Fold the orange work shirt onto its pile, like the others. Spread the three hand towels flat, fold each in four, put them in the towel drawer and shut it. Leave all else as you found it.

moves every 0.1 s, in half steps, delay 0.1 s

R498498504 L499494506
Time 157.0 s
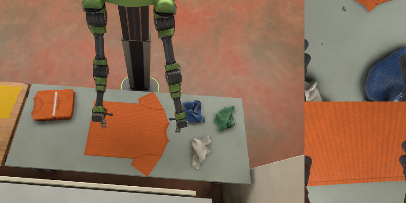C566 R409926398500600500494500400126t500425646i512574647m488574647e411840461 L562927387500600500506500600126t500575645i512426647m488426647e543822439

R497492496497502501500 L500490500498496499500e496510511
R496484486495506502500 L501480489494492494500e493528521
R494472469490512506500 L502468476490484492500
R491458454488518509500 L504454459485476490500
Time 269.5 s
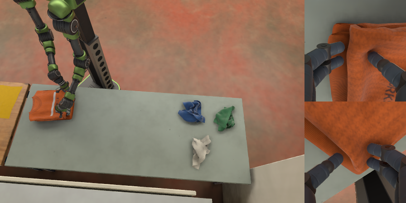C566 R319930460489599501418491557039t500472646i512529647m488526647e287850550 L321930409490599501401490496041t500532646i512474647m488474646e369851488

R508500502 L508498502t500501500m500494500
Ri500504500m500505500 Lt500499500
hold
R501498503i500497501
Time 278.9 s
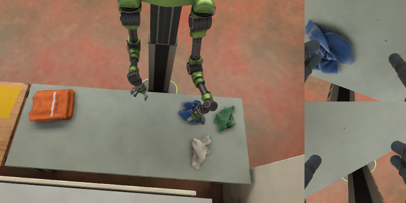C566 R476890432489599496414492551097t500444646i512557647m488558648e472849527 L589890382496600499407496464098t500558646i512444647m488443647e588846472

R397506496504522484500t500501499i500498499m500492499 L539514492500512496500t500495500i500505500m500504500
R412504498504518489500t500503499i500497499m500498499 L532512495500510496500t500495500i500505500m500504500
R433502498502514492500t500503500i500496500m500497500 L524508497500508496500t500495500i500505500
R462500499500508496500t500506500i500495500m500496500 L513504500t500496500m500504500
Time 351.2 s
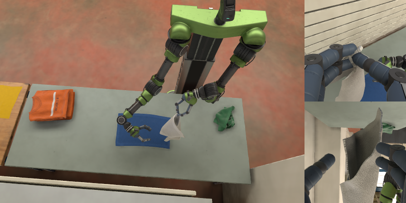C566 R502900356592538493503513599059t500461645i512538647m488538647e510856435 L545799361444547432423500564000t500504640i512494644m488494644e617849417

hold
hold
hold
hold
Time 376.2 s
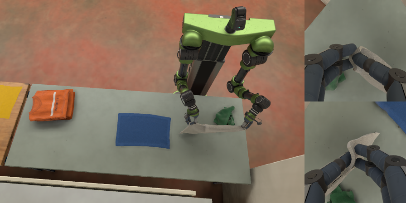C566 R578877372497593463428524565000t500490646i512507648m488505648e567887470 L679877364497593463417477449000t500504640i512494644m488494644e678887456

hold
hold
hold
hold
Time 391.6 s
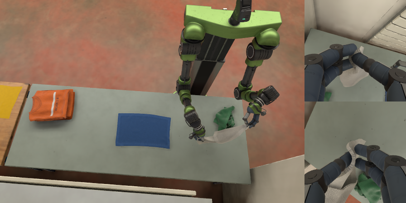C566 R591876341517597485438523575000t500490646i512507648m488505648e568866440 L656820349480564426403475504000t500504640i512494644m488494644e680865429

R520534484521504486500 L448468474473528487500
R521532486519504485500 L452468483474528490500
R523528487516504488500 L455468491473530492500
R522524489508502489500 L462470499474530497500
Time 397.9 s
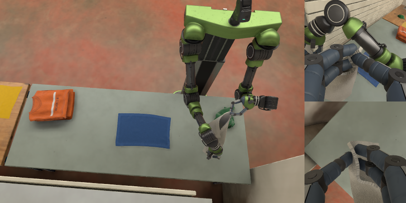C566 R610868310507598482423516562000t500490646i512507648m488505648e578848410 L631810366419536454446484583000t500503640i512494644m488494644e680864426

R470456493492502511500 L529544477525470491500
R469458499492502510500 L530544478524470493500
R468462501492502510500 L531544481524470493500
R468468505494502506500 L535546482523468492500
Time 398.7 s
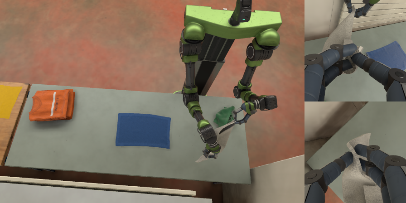C566 R599856310498596474423515562000t500490646i512507648m488505648e575848410 L643827358444559442418470550000t500504640i512494644m488494644e681867435

R465486531496504500500 L539544492523468495500
R463492539496504500500 L541544495523468495500
R463494543496504500500 L542542498523468495500
R461498551496504498500 L541542500523468496500
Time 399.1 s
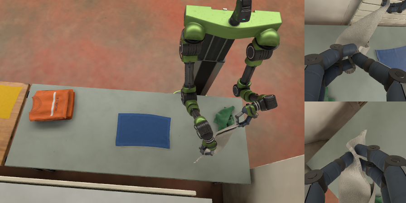C566 R593854315497596471425517564000t500490646i512507648m488505648e573852414 L651836356457569442410467528000t500504640i512494644m488494644e681868439

R460500556496504498500 L542542502523468496500
R461504567496504498500 L543542505523466496500
R461506575496502500500 L545540506521466495500
R463508585496502500500 L544540508520466497500
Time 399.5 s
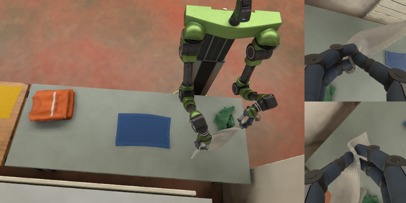C566 R586854325498595469427520565000t500490646i512507648m488505648e569858424 L659844356470578446406467504000t500504640i512494644m488494644e680869444

R465508590496502500500 L544540511520466497500
R468510596 L543538512520466497500
R475514600497502501500 L542536514520468497500
R481516601497502501500 L540534515517468498500
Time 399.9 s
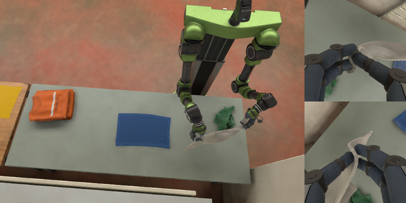C566 R580856341498594466427522565000t500490646i512507648m488505648e567865438 L667852357482585451407469481000t500504640i512494644m488494644e680870449

R487516602496502500500 L539532517517470498500
R491516604 L538532518517470498500
R494516604497502501500 L538530518515470497500
R495514588498502499500 L533524516513474498500
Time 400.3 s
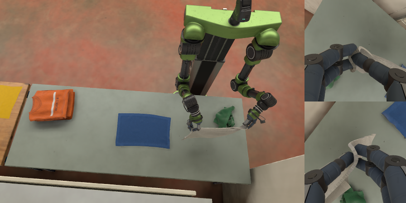C566 R577859359497593464428523565000t500490646i512507648m488505648e567870457 L674858360491590458412473461000t500504640i512494644m488495644e679870453

R498512567 L524518511510482499500
R497506539 L515510506505490498500
R498504517500500500500
hold
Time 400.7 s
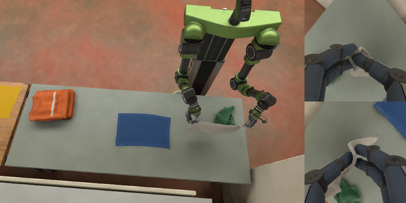C566 R577861370497593463429524566000t500490646i512507648m488505648e567871467 L679861362497593462417477450000t500504640i512494644m488495644e679871454

R499500502 L499498502
hold
hold
hold
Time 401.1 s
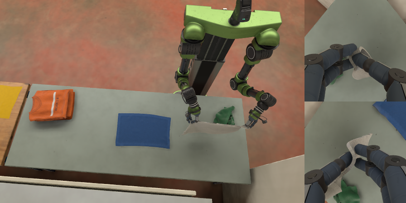C566 R577861370497593463429524566000t500490646i512507648m488505648e567871467 L679861362497593463417477450000t500504640i512494644m488495644e678871454

hold
hold
hold
hold
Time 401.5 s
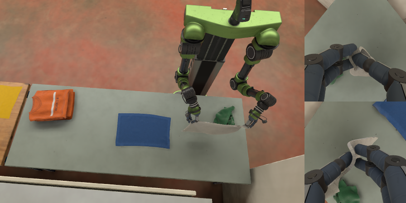C566 R577861370497593463429524566000t500490646i512507648m488505648e567871467 L679861362497593462417477450000t500504640i512494644m488495644e678871454

hold
hold
hold
hold
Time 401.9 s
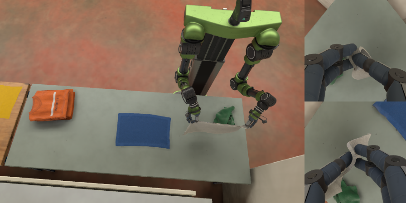C566 R577861370497593463429524566000t500490646i512507648m488505648e567871467 L679861362497593462417477450000t500504640i512494644m488495644e678871454

hold
hold
hold
hold
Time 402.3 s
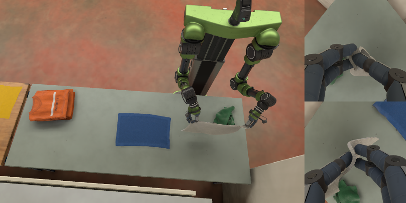C566 R577861370497593463429524566000t500490646i512507648m488505648e567871467 L679861362497593462417477450000t500504640i512494644m488495644e678871454

hold
hold
hold
hold
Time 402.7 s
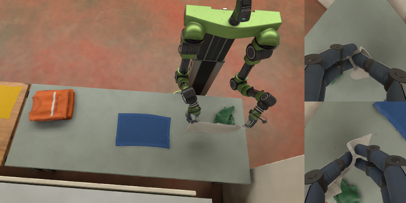C566 R577861370497593463429524566000t500490646i512507648m488505648e567871467 L679861362497593462417477450000t500504640i512494644m488495644e678871454

hold
hold
hold
hold
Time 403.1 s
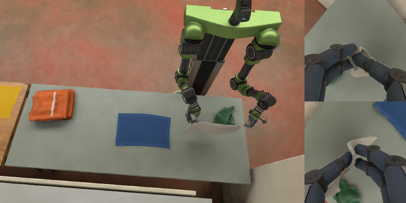C566 R577861370497593463429524566000t500490646i512507648m488505648e567871467 L679861362497593462417477450000t500504640i512494644m488495644e678871454

hold
hold
hold
hold
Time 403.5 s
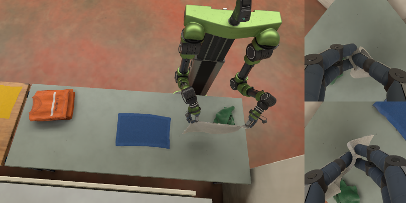C566 R577861370497593463429524566000t500490646i512507648m488505648e567871467 L679861362497593462417477450000t500504640i512494644m488495644e678871454

hold
hold
hold
hold
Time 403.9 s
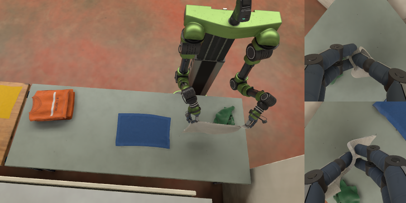C566 R577861370497593463429524566000t500490646i512507648m488505648e567871467 L679861362497593462417477450000t500504640i512494644m488495644e678871454

hold
hold
hold
hold
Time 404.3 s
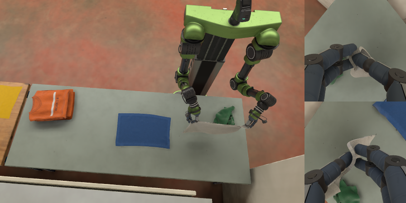C566 R577861370497593463429524566000t500490646i512507648m488505648e567871467 L679861362497593462417477450000t500504640i512494644m488495644e678871454

hold
hold
hold
hold
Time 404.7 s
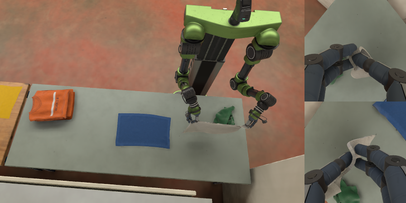C566 R577861370497593463429524566000t500490646i512507648m488505648e567871467 L679861362497593462417477450000t500504640i512494644m488495644e678871454

hold
hold
hold
hold
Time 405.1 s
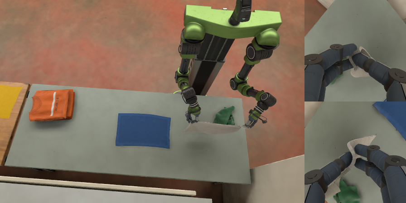C566 R577861370497593463429524566000t500490646i512507648m488505648e567871467 L679861362497593462417477450000t500504640i512494644m488495644e678871454

hold
hold
hold
hold
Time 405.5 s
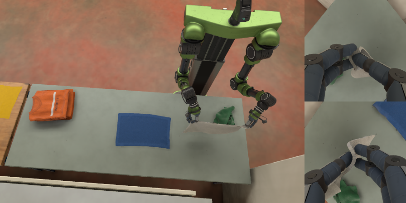C566 R577861370497593463429524566000t500490646i512507648m488505648e567871467 L679861362497593462417477450000t500504640i512494644m488495644e678871454

hold
L499500502497504501500
R498500499 L500500500494508499500
R497500496 L501502498488514498500
R498502495 L500502496484520496500
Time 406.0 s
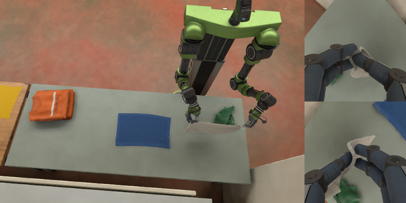C566 R577861370497593463429524566000t500490646i512507648m488505648e567871466 L679861362496592460415476453000t500504640i512494644m488495644e678871455

R497502494 L500502496481522497500
R497502494 L500502496481524497500
R497500494 L500502496480524496500
R497500494 L501504494480524496500
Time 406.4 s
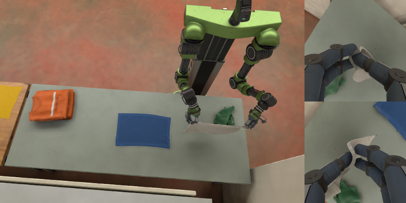C566 R576862368497593463429524566000t500490646i512507648m488505648e567871465 L678862360492587451409474468000t500504640i512494644m488495644e678871458

R497502494 L501504494480524496500
R497502494 L501502494481524497500
R498502492 L501502494481524497500
R498502492 L501502494481524497500
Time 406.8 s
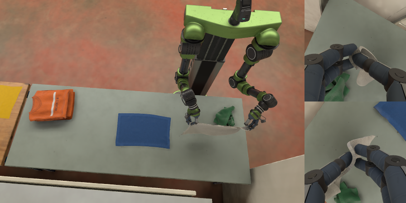C566 R576862367497593463429524566000t500490646i512507648m488505648e566871464 L678862358486581443405473485000t500504640i512494644m488495644e677871459

R497502494 L501502494481522497500
R498502495 L500504496481522497500
R497502494 L500504496480524496500
R497502494 L500504496481524494500t500485492
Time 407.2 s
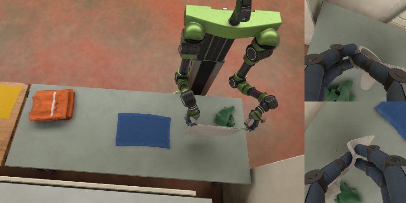C566 R576863365497593463429524566000t500490646i512507648m488505648e566871463 L679863357479574436403474502000t500504640i512494644m488494644e677871460

R497502494 L501502494481524494500
R497500494 L501502494481522497500
R496500495 L501502494485520499500i500514493
R497500496 L500500496488516498500m500514493
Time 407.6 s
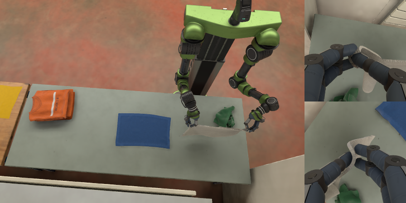C566 R575863363497593463429524566000t500490646i512507648m488505648e566871462 L678864355471567431404478519000t500503641i512494644m488494644e678871458

hold
L501500503
hold
hold
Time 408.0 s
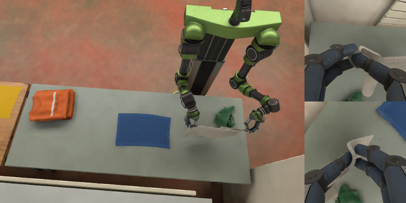C566 R575863363497593463428524566000t500490646i512507648m488505648e566871462 L678864354468564430405480525000t500503641i512494644m488494644e678871458

hold
hold
L499498502
hold
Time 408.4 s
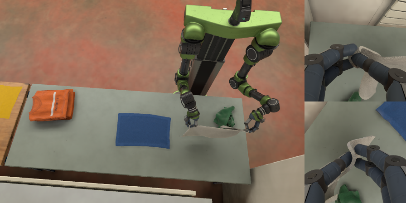C566 R575863363497593463429524566000t500490646i512507648m488505648e566871462 L678864355468564430405480525000t500503641i512494644m488494644e678871458

hold
hold
hold
hold
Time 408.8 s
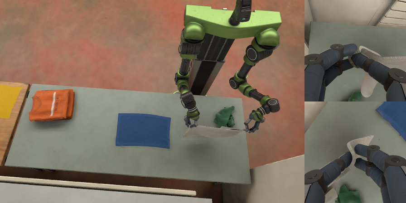C566 R575863363497593463429524566000t500490646i512507648m488505648e566871462 L678864355468564430405480525000t500503641i512494644m488494644e678871458

hold
hold
hold
hold
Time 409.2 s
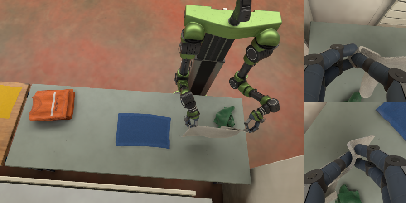C566 R575863363497593463429524566000t500490646i512507648m488505648e566871462 L678864355468564430405480525000t500503641i512494644m488494644e678871458

hold
hold
hold
hold
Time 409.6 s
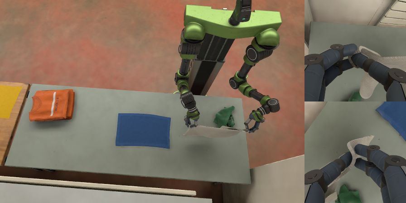C566 R575863363497593463429524566000t500490646i512507648m488505648e566871462 L678864355468564430405480525000t500503641i512494644m488494644e678871458

hold
hold
hold
hold
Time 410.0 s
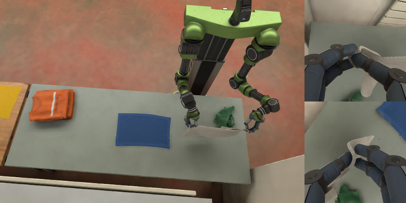C566 R575863363497593463429524566000t500490646i512507648m488505648e566871462 L678864355468564430405480525000t500503641i512494644m488494644e678871458

hold
hold
hold
hold
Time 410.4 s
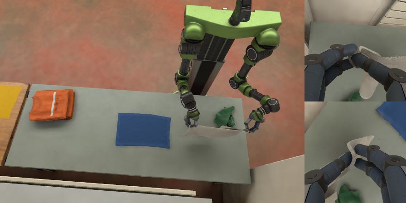C566 R575863363497593463429524566000t500490646i512507648m488505648e566871462 L678864355468564430405480525000t500503641i512494644m488494644e678871458

hold
hold
hold
hold
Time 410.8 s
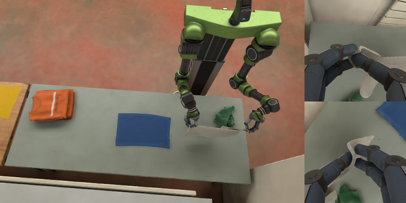C566 R575863363497593463429524566000t500490646i512507648m488505648e566871462 L678864355468564430405480525000t500503641i512494644m488494644e678871458

hold
hold
hold
hold
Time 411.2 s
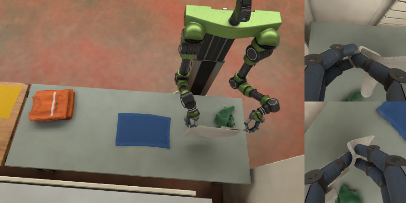C566 R575863363497593463429524566000t500490646i512507648m488505648e566871462 L678864355468564430405480525000t500503641i512494644m488494644e678871458

hold
hold
hold
hold
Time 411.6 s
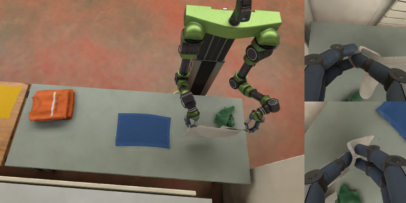C566 R575863363497593463429524566000t500490646i512507648m488505648e566871462 L678864355468564430405480525000t500503641i512494644m488494644e678871458

hold
hold
R499498502 L499498502496502495500
R498498499 L500498500491504488500
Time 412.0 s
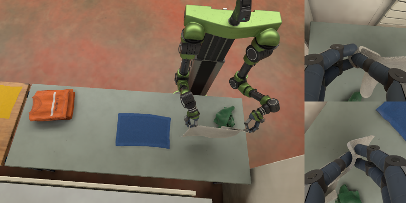C566 R575863363497593463429524566000t500490646i512507648m488505648e566870462 L678864355468564430405480525000t500503641i512494644m488494644e678871458

R496498498 L501500498485506481500
R497500496 L500500496479506475500
R496500495 L500500496477506471500
R497498494 L499498497475508470500
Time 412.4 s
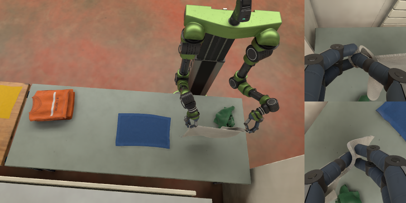C566 R575863362497593463428524566000t500490646i512507648m488505648e566870461 L679864353473561425405494530000t500503641i512495644m488494644e677871460

R496498495 L499498497475508470500
R496498495 L500500496477508471500
R497498494 L500500496478508470500
R498498495 L500500496476508469500
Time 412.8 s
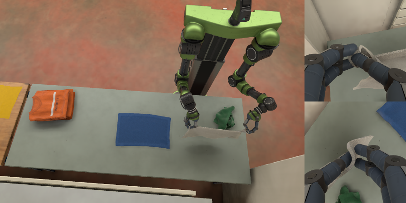C566 R574863361497593463428524566000t500490646i512507648m488505648e566870460 L679864352479553418407516534000t500503641i512495644m488494644e676871463

R498498495 L500500496475508470500
R497498496 L502500496475508470500
R496498495 L502500496475506470500
R496500495 L502500496477506471500
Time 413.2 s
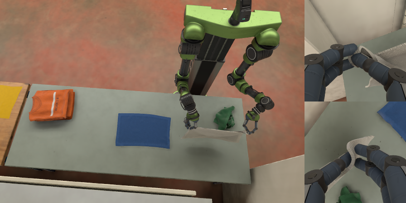C566 R574863359497593463429524566000t500490646i512507648m488505648e566870458 L679864351484543411414538534000t500503641i512495644m488494644e674871467

R496500495 L502500496481506476500
L501500498485504481500i500514493
R498498499 L501500498491502488500
hold
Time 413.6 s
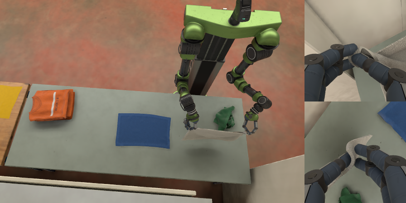C566 R574864358497593463429524566000t500490646i512507648m488505648e566870457 L679864350487535407421553531000t500503641i512495644m488495644e673870470

Lm500514493
hold
hold
hold
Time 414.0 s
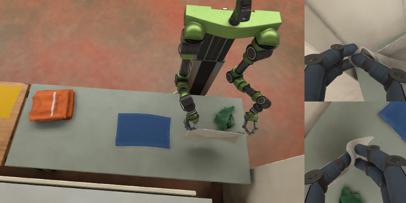C566 R574863358497593463429524566000t500490646i512507648m488505648e566870457 L679864350487534407422555531000t500504641i512495644m488495644e673870470

hold
hold
hold
hold
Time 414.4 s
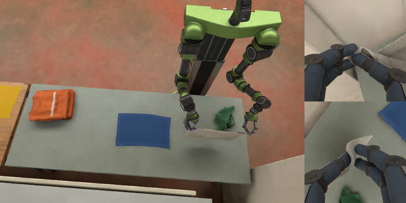C566 R574863358497593463429524566000t500490646i512507648m488505648e566870457 L679864350487534407422555531000t500504641i512495644m488495644e673870470

hold
hold
hold
hold
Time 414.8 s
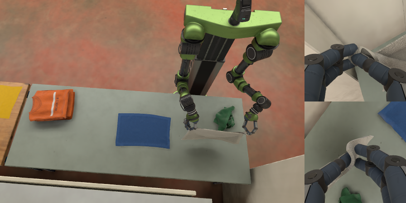C566 R574863358497593463429524566000t500490646i512507648m488505648e566870457 L679864350487534407422555531000t500504641i512495644m488495644e673870470

hold
hold
hold
hold
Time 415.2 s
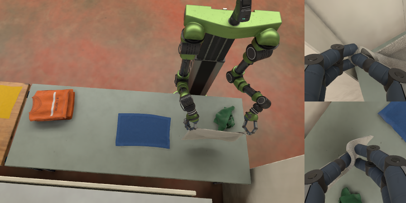C566 R574863358497593463429524566000t500490646i512507648m488505648e566870457 L679864350487534407422555531000t500504641i512495644m488495644e673870470

hold
hold
hold
hold
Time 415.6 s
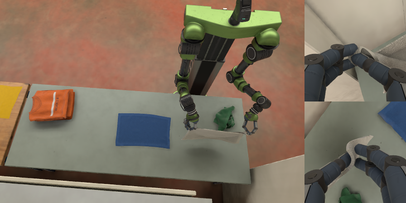C566 R574863358497593463429524566000t500490646i512507648m488505648e566870457 L679864350487534407422555531000t500504641i512495644m488495644e673870470

hold
hold
hold
hold
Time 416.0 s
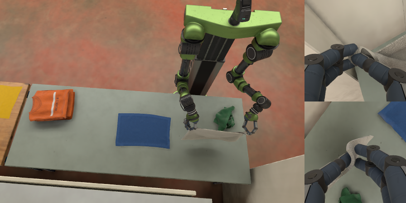C566 R574863358497593463429524566000t500490646i512507648m488505648e566870457 L679864350487534407422555531000t500504641i512495644m488495644e673870470

hold
hold
hold
hold
